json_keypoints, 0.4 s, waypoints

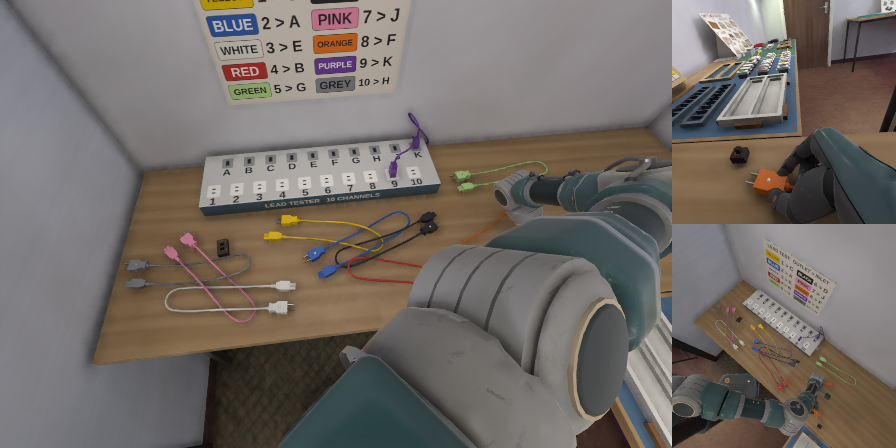R -51 -658 13, -54 -43 -72, -62 79 -1, 5, tips 16 31 124, 16 59 125, 7 44 68, -10 40 60, -21 40 54. Base. Head -45 57. Camera 99 -56 692, 38 -38 -84, -71 -71 0
{"arm": {"points": [14.4, -605.5, 99.6, -43.1, -667.3, 13.4, -58.5, -647.8, 13.2], "thumb": [15.8, 31.4, 124.2], "index": [15.8, 58.8, 125.5], "middle": [6.8, 43.7, 68.1], "ring": [-9.6, 40.1, 60.1], "little": [-21.0, 39.6, 54.2]}, "base": [0.0, 0.0, 0.000], "head": [-0.783, 1.001]}

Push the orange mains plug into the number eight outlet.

{"arm": {"points": [32.3, -602.0, 146.8, -29.3, -654.4, 57.6, -40.1, -637.5, 57.4], "thumb": [15.9, 44.1, 120.2], "index": [17.8, 44.9, 120.5], "middle": [6.8, 43.8, 63.8], "ring": [-9.6, 41.1, 57.1], "little": [-21.2, 41.0, 51.0]}, "base": [0.0, -0.1, 0.000]}
